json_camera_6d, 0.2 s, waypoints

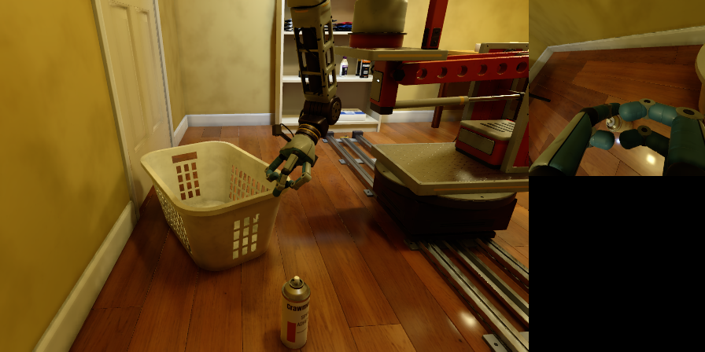R 30 35 744, -48 83 -29, -46 4 88, 0, tips 0 0 147, 18 11 108, -18 11 109, -18 -12 108. Camera 704, 0 -91 -41
{"arm": {"position": [0.030, 0.035, 0.744], "rotation": [-0.747, -0.557, -0.364, -0.465, 0.045, 0.884], "gripper": 0.000, "thumb": [0.000, 0.000, 0.147], "index": [0.018, 0.011, 0.108], "middle": [-0.018, 0.011, 0.109], "ring": [-0.018, -0.012, 0.108]}}

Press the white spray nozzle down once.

{"arm": {"position": [0.061, 0.072, 0.732], "rotation": [-0.791, -0.421, -0.445, -0.488, -0.006, 0.873], "gripper": 0.000, "thumb": [0.000, 0.000, 0.147], "index": [0.018, 0.012, 0.109], "middle": [-0.018, 0.012, 0.109], "ring": [-0.018, -0.012, 0.109]}}
